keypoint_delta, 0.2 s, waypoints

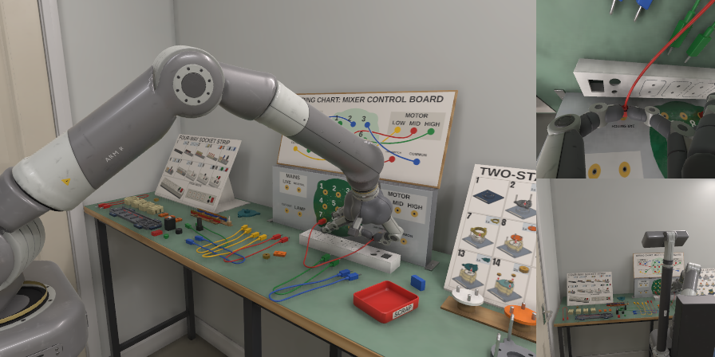R 274 357 870, 28 84 47, -79 -8 61, 4, tips 0 -15 158, 30 126 156, 0 12 160, -30 124 158. Base. Camera 416, 0 22 98, 100 1 0

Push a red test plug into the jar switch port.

R503500503497501503504501498t500510493i500500500m500483490r500503497 B500500500
